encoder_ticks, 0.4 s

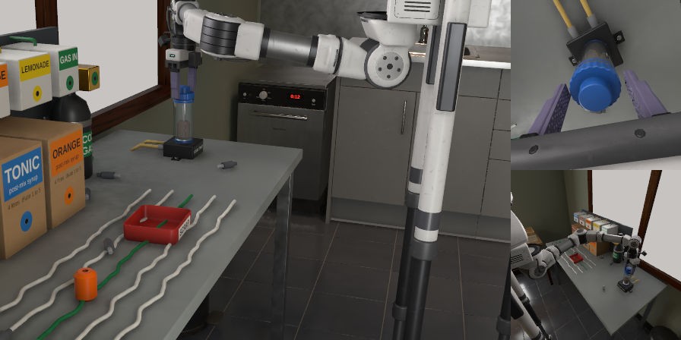R joints -16 97 88 83 83 94 132, 766 -249 179, 0 0 -100, -32 -95 0, 67. Torso joints 630. Base. Camera 270 1542 547, 15 -94 -30, -98 -17 4
1863,3154,3045,2990,2994,3112,3546,67,630,0,0,2048

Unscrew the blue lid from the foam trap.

1864,3146,3036,2987,3001,3121,3880,48,630,0,0,2048
